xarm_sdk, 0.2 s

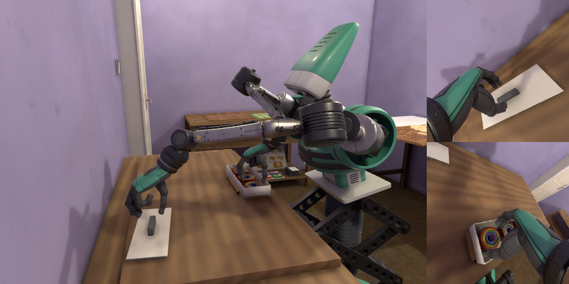R 369 44 904, 0 -2 -100, 71 -70 1, 64, tips 15 7 124, 24 86 125, 6 86 125, -10 42 58, -22 41 52. L 720 230 912, -1 0 -100, -100 9 1, 44, tips 15 -18 124, 24 -76 126, 6 -77 125, -10 -40 66, -22 -40 60. Base. Camera 681 980 1282, -18 -95 -24, -98 19 -3
right.set_servo_cartesian([368.8, 44.3, 904.1, 179.6, 0.8, 45.2])
right.set_gripper_position(567)
right.move_thumb(15.1, 6.9, 124.4)
right.move_index(23.9, 85.9, 125.1)
right.move_middle(6.1, 86.0, 125.3)
right.move_ring(-9.7, 42.0, 57.5)
right.move_little(-22.0, 40.8, 52.1)
left.set_servo_cartesian([720.3, 229.6, 912.0, 179.7, -0.3, -95.1])
left.set_gripper_position(387)
left.move_thumb(15.1, -17.5, 124.2)
left.move_index(23.6, -76.0, 125.6)
left.move_middle(6.4, -76.5, 125.3)
left.move_ring(-10.1, -39.7, 66.0)
left.move_little(-21.6, -39.5, 59.6)
base.move(0.0, 0.0, 0.0)

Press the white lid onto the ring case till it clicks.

right.set_servo_cartesian([369.1, 44.4, 917.8, 179.6, 0.8, 45.3])
right.set_gripper_position(572)
right.move_thumb(15.1, 6.6, 124.4)
right.move_index(23.8, 85.5, 125.0)
right.move_middle(6.1, 86.3, 125.3)
right.move_ring(-9.7, 41.0, 61.5)
right.move_little(-21.0, 38.8, 57.1)
left.set_servo_cartesian([720.2, 229.6, 912.1, 179.7, -0.3, -95.1])
left.set_gripper_position(386)
left.move_thumb(15.2, -17.7, 124.4)
left.move_index(23.6, -75.9, 125.6)
left.move_middle(6.3, -76.6, 125.2)
left.move_ring(-10.2, -39.7, 66.1)
left.move_little(-21.3, -39.6, 59.7)
base.move(0.1, 0.0, 0.0)
